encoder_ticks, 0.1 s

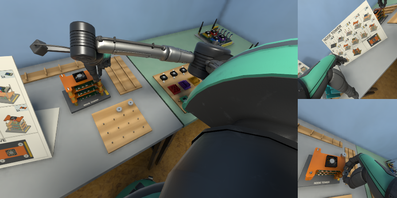R joints 60 53 -57 122 33 -105 89, 491 -225 120, 2 -1 -100, 79 -61 3, 14, tips 14 32 123, 24 61 125, 7 62 124, -10 43 56, -22 42 51. L joints 59 116 -50 127 115 -48 -17, 383 372 213, 0 0 -100, -88 48 0, 96, tips 15 12 123, 21 -106 124, 4 -106 125, -13 -107 122, -28 -104 102. Torso joints 238. Base. Head -46 46. Camera 112 -57 483, 38 -50 -78, -71 -70 9
2729,2648,1404,3439,2418,850,3059,14,14,32,123,24,61,125,7,62,124,-10,43,56,-22,42,51,2718,3366,1475,3488,3361,1501,1851,96,15,12,123,21,-106,124,4,-106,125,-13,-107,122,-28,-104,102,238,0,0,2048,1527,2572

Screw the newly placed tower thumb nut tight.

2739,2632,1397,3426,2420,821,3081,0,16,40,121,23,58,124,7,58,123,-10,43,56,-21,41,51,2718,3366,1475,3488,3361,1502,1851,96,15,12,123,21,-106,124,4,-106,125,-13,-107,122,-28,-104,102,238,0,0,2048,1527,2572
